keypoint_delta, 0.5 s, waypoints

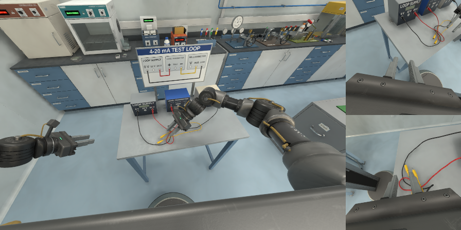R -16 565 358, -67 68 -31, -41 1 91, 30. L -396 487 266, 40 71 58, 82 0 -57, 30. Head -5 49. Camera 658, 0 76 65, 100 0 0

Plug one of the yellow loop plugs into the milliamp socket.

R464536503511500488503499485 L500500500500500500500500499 E500500
